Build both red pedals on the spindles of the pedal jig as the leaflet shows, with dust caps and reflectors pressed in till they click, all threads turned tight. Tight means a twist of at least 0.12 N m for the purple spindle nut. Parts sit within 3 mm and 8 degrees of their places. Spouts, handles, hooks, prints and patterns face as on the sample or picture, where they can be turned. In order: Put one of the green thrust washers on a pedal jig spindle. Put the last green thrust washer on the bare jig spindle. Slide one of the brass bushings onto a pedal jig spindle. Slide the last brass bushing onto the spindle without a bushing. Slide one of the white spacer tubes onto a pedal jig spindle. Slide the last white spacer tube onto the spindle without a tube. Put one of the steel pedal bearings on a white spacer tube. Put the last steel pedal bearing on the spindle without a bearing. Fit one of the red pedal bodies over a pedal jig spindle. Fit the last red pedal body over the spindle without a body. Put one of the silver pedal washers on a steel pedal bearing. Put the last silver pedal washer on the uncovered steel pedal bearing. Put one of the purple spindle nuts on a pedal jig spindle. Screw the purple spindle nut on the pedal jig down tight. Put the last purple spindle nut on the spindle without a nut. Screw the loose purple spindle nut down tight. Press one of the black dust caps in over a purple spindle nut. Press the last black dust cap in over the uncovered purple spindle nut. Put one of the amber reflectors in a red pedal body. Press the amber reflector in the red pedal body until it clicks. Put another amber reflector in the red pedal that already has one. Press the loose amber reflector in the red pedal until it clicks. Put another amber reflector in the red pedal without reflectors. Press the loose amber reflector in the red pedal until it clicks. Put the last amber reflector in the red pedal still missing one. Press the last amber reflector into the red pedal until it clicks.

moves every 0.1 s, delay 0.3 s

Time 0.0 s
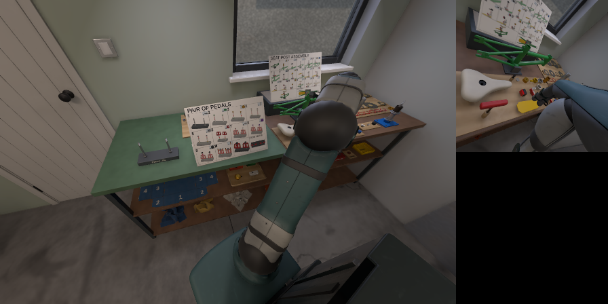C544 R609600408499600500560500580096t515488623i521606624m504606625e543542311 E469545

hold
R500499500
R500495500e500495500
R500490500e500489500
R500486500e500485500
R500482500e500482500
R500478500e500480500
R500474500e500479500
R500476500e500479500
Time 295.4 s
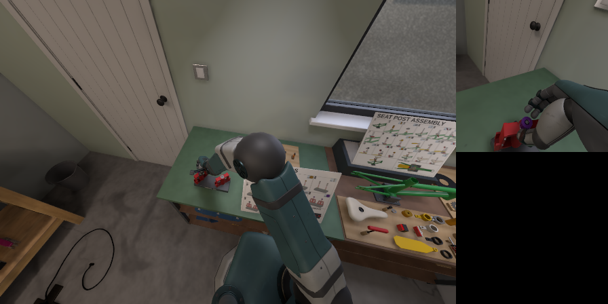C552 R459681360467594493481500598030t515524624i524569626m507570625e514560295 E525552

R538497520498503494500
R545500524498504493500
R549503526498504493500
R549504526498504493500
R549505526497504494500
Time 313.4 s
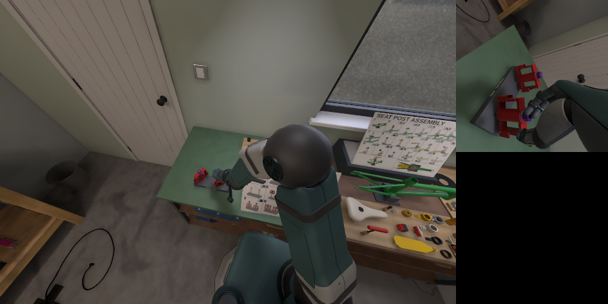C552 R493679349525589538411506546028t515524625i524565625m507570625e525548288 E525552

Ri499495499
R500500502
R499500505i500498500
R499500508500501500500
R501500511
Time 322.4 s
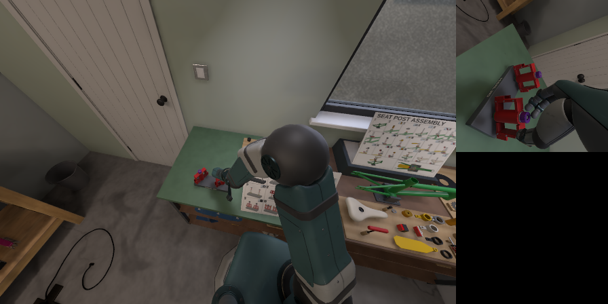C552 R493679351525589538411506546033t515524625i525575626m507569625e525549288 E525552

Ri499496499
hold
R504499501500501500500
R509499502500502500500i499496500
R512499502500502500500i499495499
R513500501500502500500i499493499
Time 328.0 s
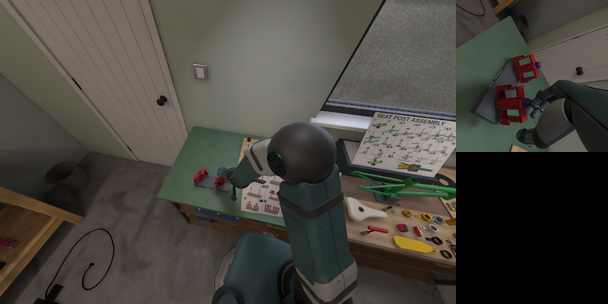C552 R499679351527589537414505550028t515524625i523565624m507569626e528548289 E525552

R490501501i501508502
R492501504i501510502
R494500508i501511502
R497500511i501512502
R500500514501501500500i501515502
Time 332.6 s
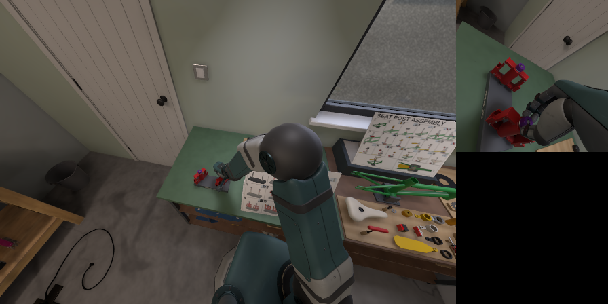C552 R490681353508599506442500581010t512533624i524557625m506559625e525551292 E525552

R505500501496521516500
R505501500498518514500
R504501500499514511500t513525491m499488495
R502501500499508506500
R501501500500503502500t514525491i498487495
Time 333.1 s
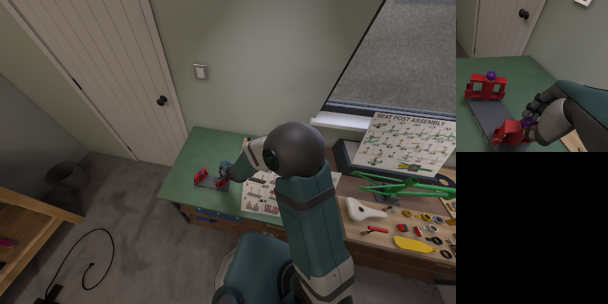C552 R491681353475597497487500599010t508533624i524557625m506559625e527552293 E525552

hold
Rt515524491
Rt512518494i497490496m500492496
Rt504506499i498497499m500497499
Rt499499500i499501500m500501500
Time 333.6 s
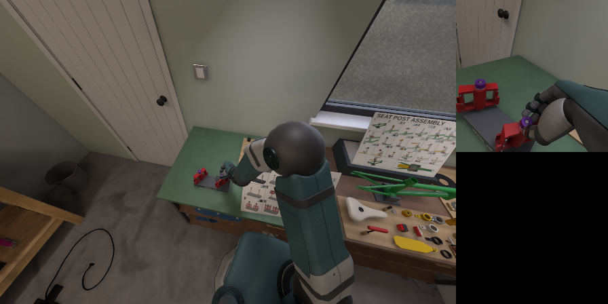C552 R491681353465594500500500600009t509534624i525557626m506559625e527552294 E525552

Rt499497500i500503500m500503500
Rt500495500i500505500m500506500
Rt504492500i500510499m500510500
Rt506493500i499508499m500510500
Rt505497501i499504500m500508501
R500499500500499499500t503500500m500505500
R499498500500493494500t502502500m500499500
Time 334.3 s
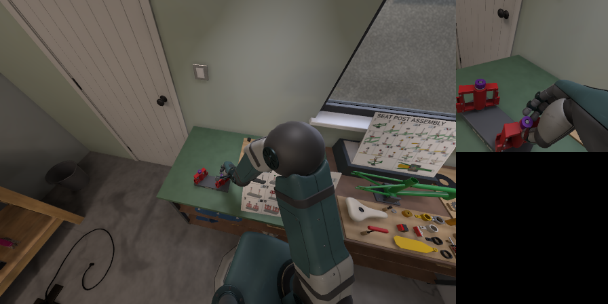C552 R491682354465594500500500600021t509528624i525563626m506564625e527552294 E525552

R498498501501486489500m500496500
R496498501502480484500
R496499500504475481500
R496499499507470480500
R495499498509467479500
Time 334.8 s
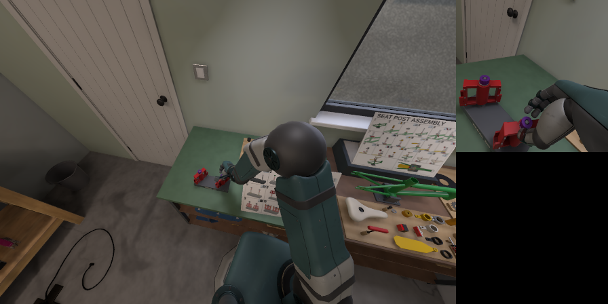C552 R491681354474596498490500599028t515526624i524568626m506570625e527551293 E525552

R496500497511469481500
R497501496512472484500
R498501496512477487500
R498502497510482491500
R499502498506490495500
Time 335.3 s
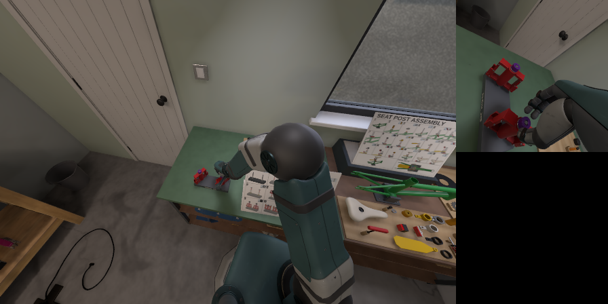C552 R490681353510599508439500579027t515526624i524567626m506568625e525551291 E525552

hold
hold
Rt500504500i500494500m500495500
hold
Ri500494500m500495500
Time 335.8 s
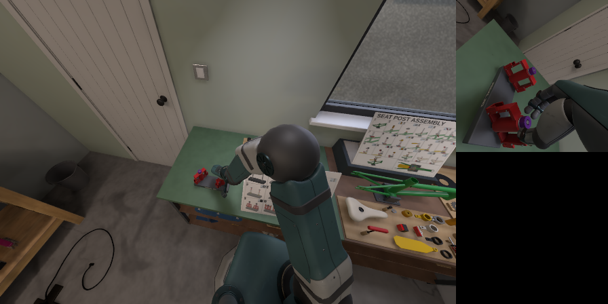C552 R490681353520594527419500559027t515526624i524567626m506568625e524551291 E525552

Rt500499500i500494500m500495500
Ri500494500m500495500
Ri500494499m500495500
Ri500499499m500495500
Rt500505499i499495498m500498499
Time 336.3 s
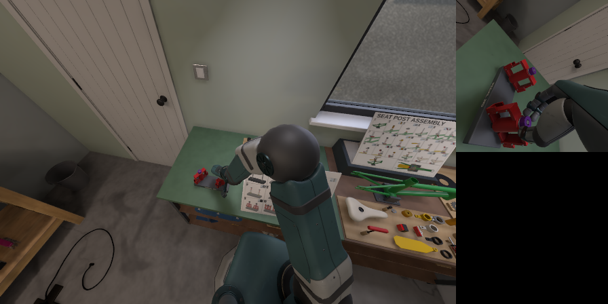C552 R490681353520594527420500560018t515529624i524561626m506562625e524551291 E525552

Rt501515496i498491497m500494496
Rt502524492i497486495m499490494
Rt503526491i497485495m499488494
Rt502525491i497485494m499488494
hold
Ri496485494
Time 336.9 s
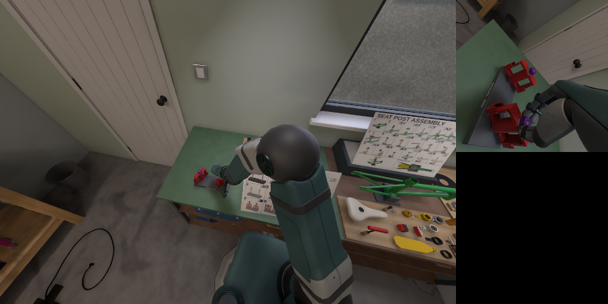C552 R490682353520594527420500560012t515530624i524557625m506558625e524551291 E525552

hold
R500500500499501500500
R501500501496505503500
R501499502494511506500
R502499503492515508500
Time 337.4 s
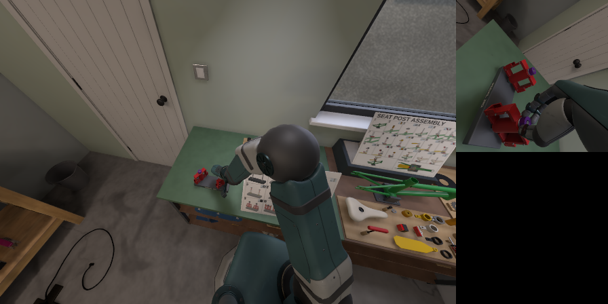C552 R490681353520594527420500560011t516531624i524557626m505558625e524551291 E525552

R503499503490519510500
R503499503490523513500
R504499503490526515500t503517494i497489495m501492497
R504499502491527517500t505518494
R505500502493527517500t507520493i497488495m500491496
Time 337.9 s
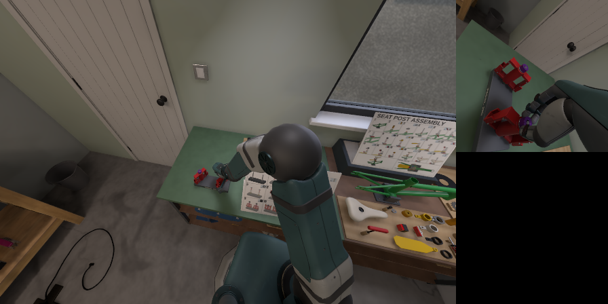C552 R490681353512599510435500576010t513531624i524556626m505557624e525551292 E525552

R505500500495524516500t508523492i497487495m499489495
R505500500497520515500t509524491m499488494
R505501500498517513500t511524491i497487494
R504501500499513511500
R503500500500507506500
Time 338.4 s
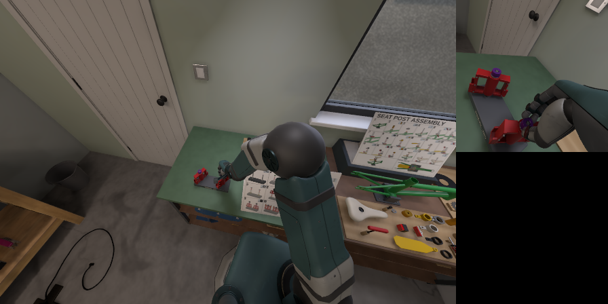C552 R490681354482598496478500598010t509532623i524555625m506559625e527551293 E525552

R502500500500503502500t513523492i496487494m499487494
R502500500
Rt515523492
Rt511518495i496490496m500490496
Rt504506499i499497499m501496499
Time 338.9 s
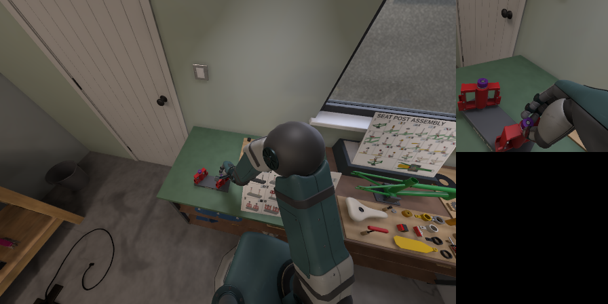C552 R491681354467594499498500600009t508533623i525554625m506559625e527552294 E525552

Rt499499500i500501500m500501500
Rt500497500i500503500m500503500
Rt500495500i500504500m499505500
Rt504491500i499514499m500510500
Rt505493501i499515499m501507500
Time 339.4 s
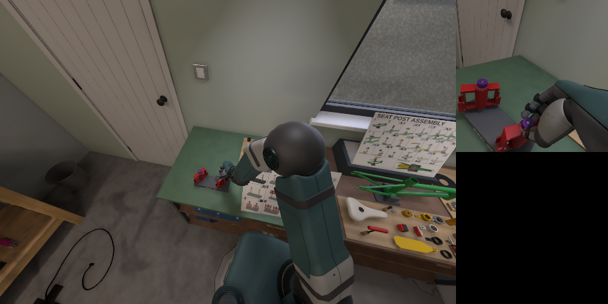C552 R491681354466594499498500600011t508532623i526555626m506560625e527552294 E525552

Rt505497501i499510499m501505500
Rt504501501i499502500
hold
R500500500
hold
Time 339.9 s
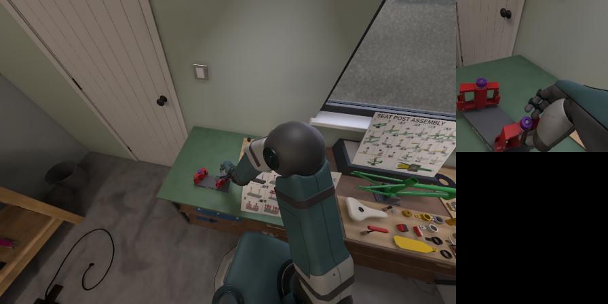C552 R491681354466594499498500600032t512523624i525571625m506569625e527552294 E525552

hold
R500491500t500494500i500506500m500506500
R501481501
R505476506499500498500
R510475512497500496500
R517473521496499493500
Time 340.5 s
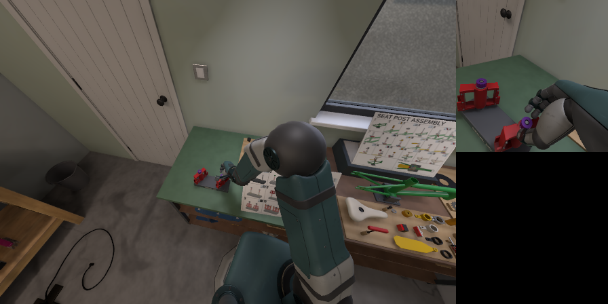C552 R491680354466594499498500600031t515524624i524570625m506570625e528551293 E525552

R524473528495499492500
R532480530495501492500
R538489530496502493500
R542500528497503494500
R544508525498504495500
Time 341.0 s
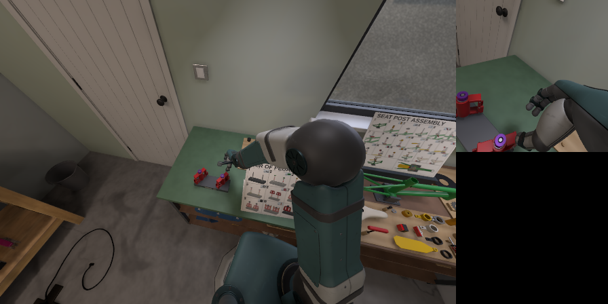C552 R498666362475597494498506600041t515519624i524575625m506575625e535544287 E525552

R546513522498505496500
R546516520499505497500
R546518518500504497500
R546520516500504497500
R545521515500504497500
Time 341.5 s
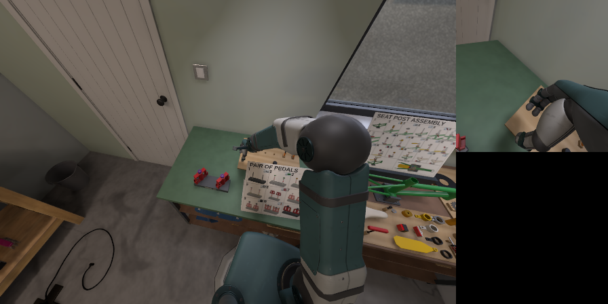C552 R520667377485598489505512599041t515519624i524575625m506575625e542548294 E525552

R545522513501504497500
R545524510501503497500
R545525509501503496500
R544525508501502496500
R543526507502502496500
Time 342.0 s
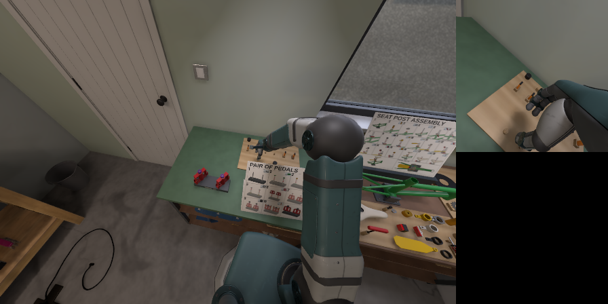C552 R544678386489599489513512598041t515519624i524575625m506575625e551557304 E525552

R542525507502502496500
R539524506501502496500
R531519504501501497500
R522513502501501498500
R512506501
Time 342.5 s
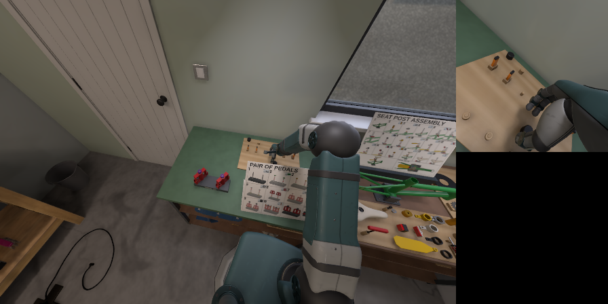C552 R568692391495600492518509598041t515519624i524575625m506575625e561568312 E525552

hold
hold
hold
hold
hold
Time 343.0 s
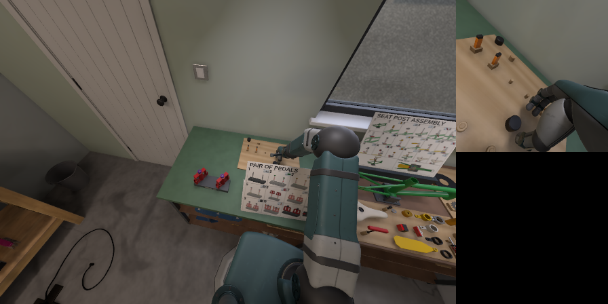C552 R578698392498600493520507598041t515519624i524575625m506575625e566573315 E525552

hold
R496508500500499500500
R493515501500498500500
R494516502
R496513501
R498511499
R500510500
R500506500
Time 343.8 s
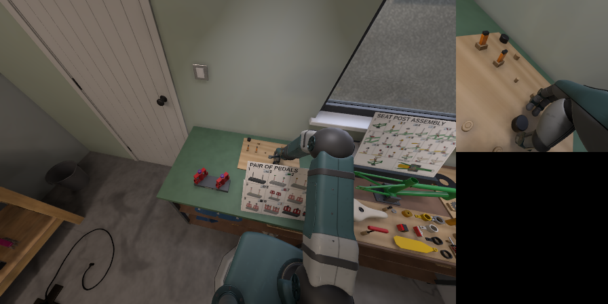C552 R576703392499600493518508598041t515519624i524575625m506575625e565577317 E525552

R500502500
hold
hold
Rt500505500i500496500m500495500
hold
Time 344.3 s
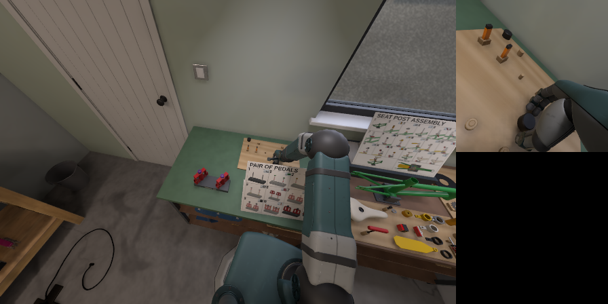C552 R575707392498600493518508598041t515519624i524575625m506575625e565580319 E525552

Rt500505500
Rt500504500i500496500m500495500
Rt500504500i500496500m500495500
Rt500504500
Rt500504500i500496500m500495500
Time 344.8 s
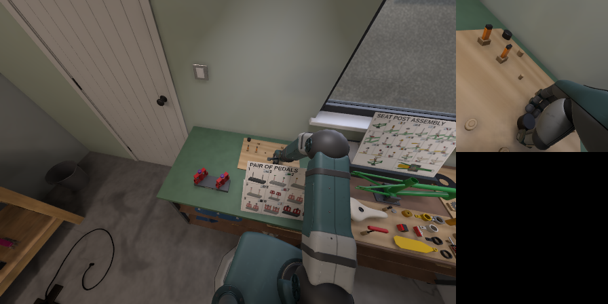C552 R575707392498600493518507598032t515524624i524572625m506570625e565580319 E525552

Rt500504500i500496500m500495500
Rt500499500m501500500
Ri500496501
Ri500496500
Rt500503500i499500500m500498500
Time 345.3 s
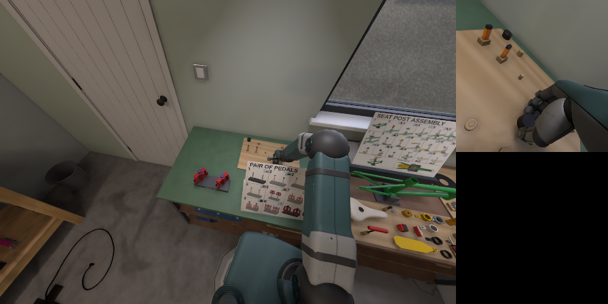C552 R575707392498600493518507598023t515527625i524566625m506565626e565580319 E525552

Rt501514497i499497498m499494498
Rt502520495i499494498m499491497
Rt502516495m499493497
Rt502517495i499492498m500491497
Rt502519494i498490497m500489496
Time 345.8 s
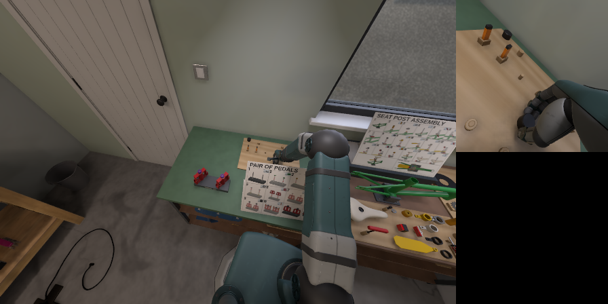C552 R575707392498600493518507598022t515528625i524564625m506565625e565580319 E525552

hold
hold
R500491500
R500482500
R497478499500499500500
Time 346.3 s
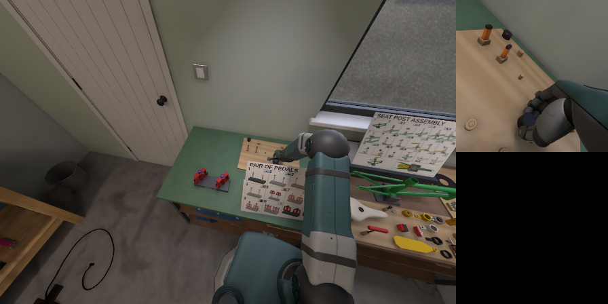C552 R575707392498600493518507598020t515530624i524564625m506564625e565580319 E525552

R491478500
R478481501499496500500
R464486501498494501500
R455488501497493501500
R450488501497492501500
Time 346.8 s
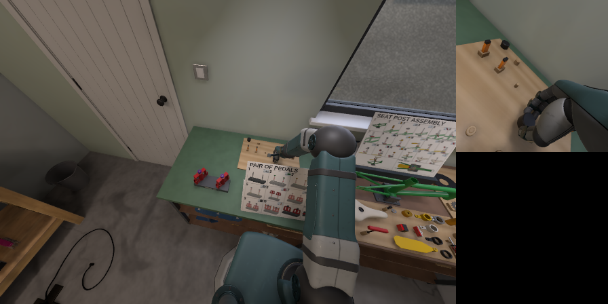C552 R572698393498600493517507598020t515529624i524564625m506564625e564573315 E525552

R448488499498491501500t501519494
R447488498498491501500t502522492i498489496m499489495
R447488496498491500500t502525491i498487496m499487495
R447488494498490500500t502522492i498489496m500489495
R447488491499490500500t502524491i498487495m500487494
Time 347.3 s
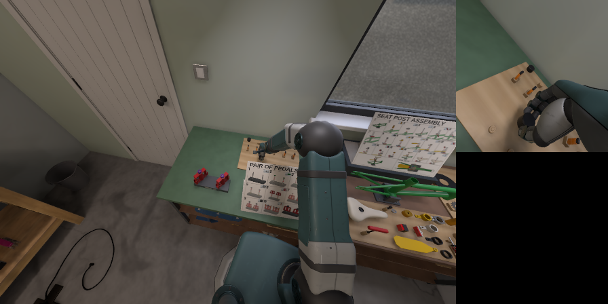C552 R547691392499599488501512599020t515530624i524564625m506564625e553568313 E525552

R447488489500490500500t502523492i498488496m500488495
R448489486500490500500t502520494i499490497m499490496
R449489484500490500500t502520493
R449490482501490501500
R449490480502490501500t502519494i498491497m500490496
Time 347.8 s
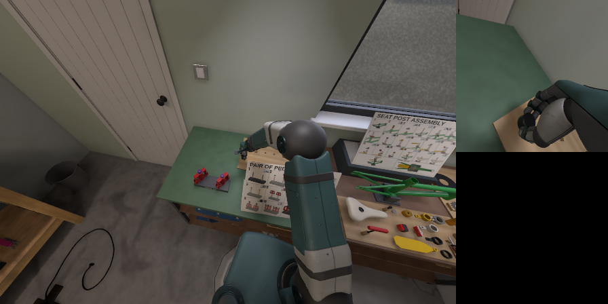C552 R519684387502599486482514597019t514529624i524563625m506564625e540564309 E525552

R450491478502490501500
R451491478502489501500t503520494i498490497
R451493478502489501500
R450493478503489501500t503519494i498491497
R451492478503490501500
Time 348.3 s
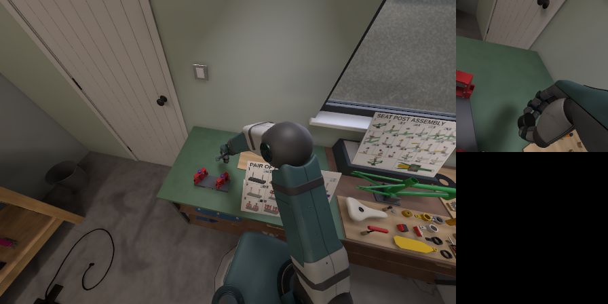C552 R492679377503599490463511592020t514529624i524564625m506564625e528559302 E525552

R455492479502491501500t502521493i498490497
R464494483501493501500
R474497487501495501500t502519494
R486498493501497501500
hold
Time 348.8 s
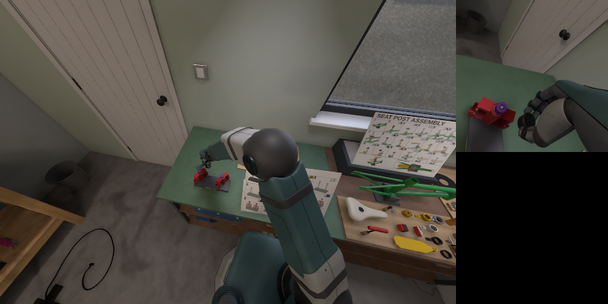C552 R468675365503600495446506584020t514529624i523564625m506564625e519557295 E525552

R499500499
hold
hold
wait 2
R496502496500499500500
R492504493500498501500
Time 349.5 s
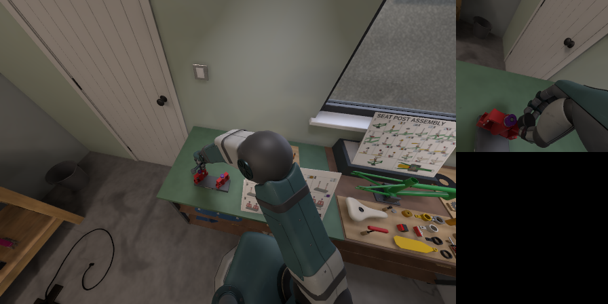C552 R462674363503600496443505582020t514529624i524564625m506564625e516557293 E525552

R491506493
R493506494501499501500
R496504496
R498503498
R499502500500500500500
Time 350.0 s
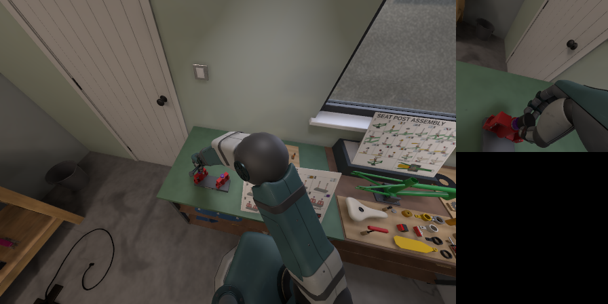C552 R459676360502600496441504581020t514529624i524564625m506564625e514558293 E525552

R500501501
R501501501
hold
R500501500
R500501499
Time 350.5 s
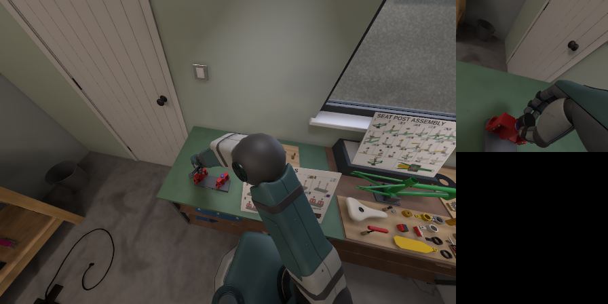C552 R459678360501600497441503581020t514529624i524564625m506564625e513559293 E525552

R500501499
hold
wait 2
R500504500
R500507500
R500509500
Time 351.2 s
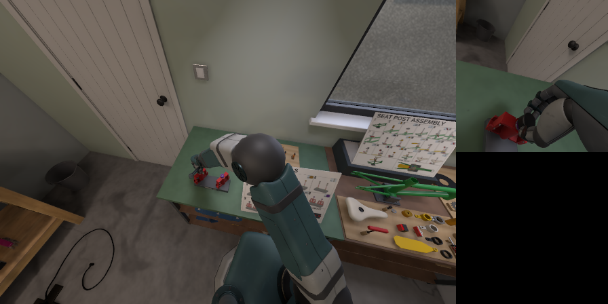C552 R459678360501600497441503581020t514529624i524564625m506564625e513559293 E525552

R500508500
R500508500
R501511500t503522492i498489496m500489495
R501514500t503525491i498488496m500488495
R501515499t503528489i498487495m500488495
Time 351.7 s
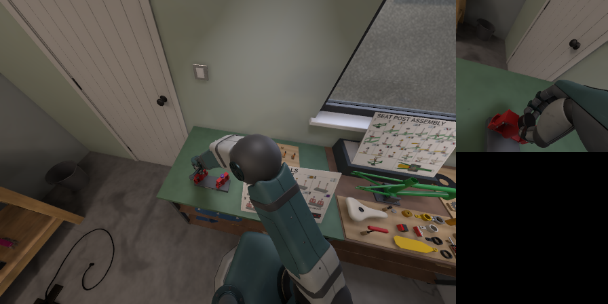C552 R458681360501600497441503581020t514529624i523564625m506564625e512561295 E525552

R501513499t503529489i499488496
Ri499489497
R501509498
R501505498
R501501498
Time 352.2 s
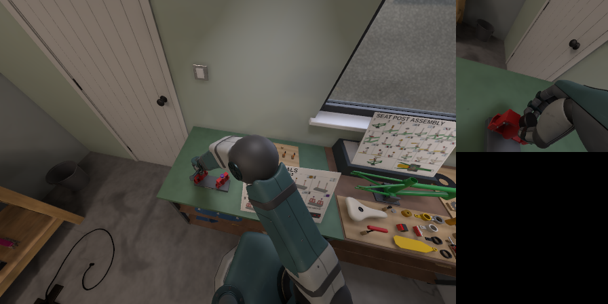C552 R458683361500600498441502581019t515528624i524561624m507563623e511562296 E525552

R501498499
R500498499
Rt504525491i498489496
Rt503520494i498492498m499490497
hold
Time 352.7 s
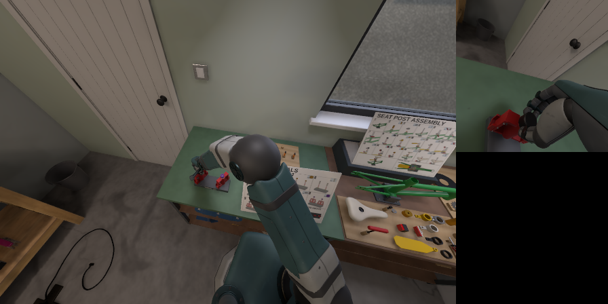C552 R459682360501600497441503581019t514529624i524563625m507564624e512561295 E525552

Rt502519494
Rt501509498i499496499m500496499
Rt499500500i501500500m501500500
Rt500498500i501502500m501503500
Rt500496500i500504500m500505500
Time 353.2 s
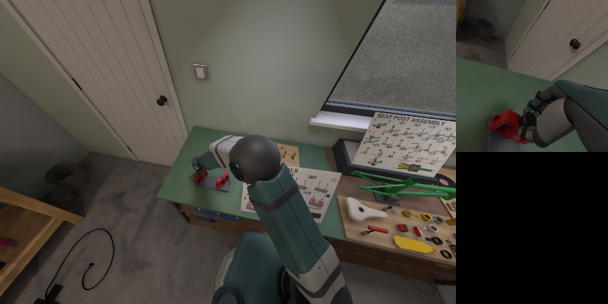C552 R459682360501600497441503581020t515529624i524563625m506564625e512561295 E525552

Rt500491500i500510500m500510500
Ri499509500m500510500
Rt500495500m500505500
hold
hold
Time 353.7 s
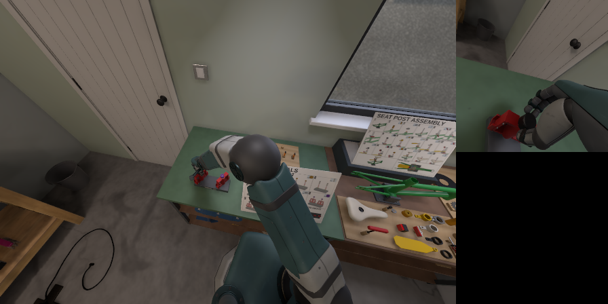C552 R459682360501600497441503581034t515522625i525570625m507571625e512561295 E525552

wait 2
R501490500i500501500m500501500
R502482501
R508482507500503500500
R515488515500505501500
R524495525501508502500
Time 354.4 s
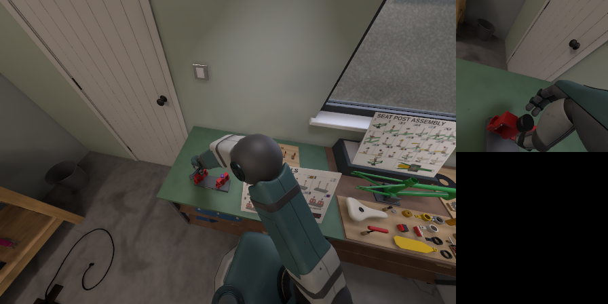C552 R459679360501600497441503581041t515519625i524575625m507575625e513560294 E525552

R532502532501511503500
R536506536501512503500
R537507537501511502500
R537507537502511502500
R537507537502511503500
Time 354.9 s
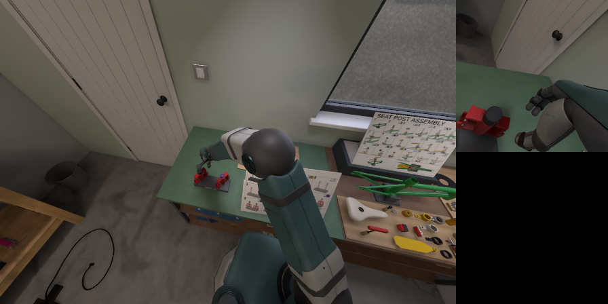C552 R470676372497600498453501588041t515519625i524575625m507575625e518559296 E525552

R537508537502511503500
R536509538502511503500
R535509538502510503500
R535509537502510503500
R536509537502510503500
